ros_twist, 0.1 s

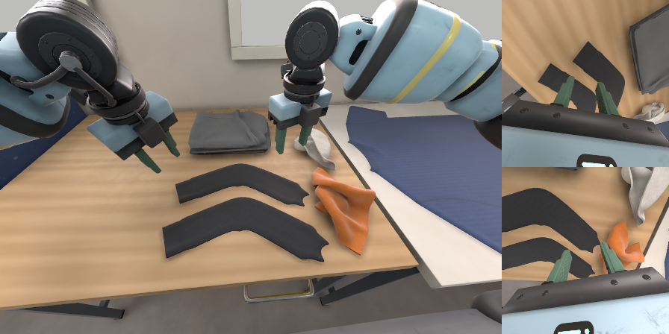R 533 -138 964, 6 -5 -100, 32 -95 6, 55. L 502 148 970, 18 -4 -98, 74 -66 16, 41. Base. Head -6 46. Camera 224 -8 1212, 69 -7 -72, -10 -99 0

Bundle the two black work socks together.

right_twist: {linear: {x: -0.021, y: -0.015, z: -0.063}, angular: {x: 0.05, y: 0.03, z: -0.64}}
right_gripper: {position: 0.051}
left_twist: {linear: {x: 0.034, y: -0.002, z: -0.062}, angular: {x: 0.09, y: 0.11, z: -0.30}}
left_gripper: {position: 0.041}
cmd_vel: {linear: {x: 0.000, y: 0.000}, angular: {z: 0.00}}
head: {pan: 0.00, tilt: 0.00}
